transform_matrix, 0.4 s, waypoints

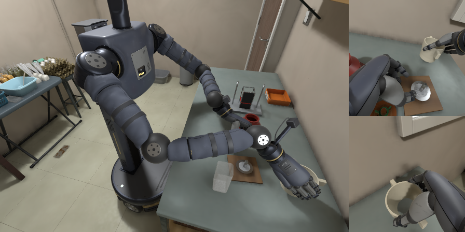R 792 -184 918, 48 42 -77, 66 -75 0, 84, tips 14 -2 125, 21 100 126, 4 96 126, -12 94 121, -27 94 107. L 610 -89 904, 28 -70 -66, -93 -37 0, 21, tips 15 -22 124, 15 -72 126, 6 -44 74, -10 -40 66, -22 -39 60. Base. Camera 518 -604 1428, -29 71 -64, 93 37 -2
right matrix: 0.576 0.659 0.484 0.792 0.508 -0.752 0.420 -0.184 0.641 0.004 -0.768 0.918; gripper: 0.084; thumb: 0.014 -0.002 0.125; index: 0.021 0.100 0.126; middle: 0.004 0.096 0.126; ring: -0.012 0.094 0.121; little: -0.027 0.094 0.107
left matrix: 0.247 -0.928 0.280 0.610 -0.608 -0.374 -0.701 -0.089 0.755 0.003 -0.656 0.904; gripper: 0.021; thumb: 0.015 -0.022 0.124; index: 0.015 -0.072 0.126; middle: 0.006 -0.044 0.074; ring: -0.010 -0.040 0.066; little: -0.022 -0.039 0.060
base: 0.000 0.000 0.000

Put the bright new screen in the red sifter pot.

right matrix: 0.575 0.660 0.484 0.792 0.508 -0.752 0.421 -0.184 0.641 0.004 -0.767 0.918; gripper: 0.069; thumb: 0.014 0.024 0.126; index: 0.020 0.084 0.129; middle: 0.005 0.083 0.126; little: -0.028 0.095 0.107
left matrix: 0.233 -0.933 0.273 0.625 -0.608 -0.359 -0.708 -0.105 0.759 0.000 -0.651 0.902; thumb: 0.015 -0.021 0.124; ring: -0.010 -0.040 0.065; little: -0.021 -0.039 0.059
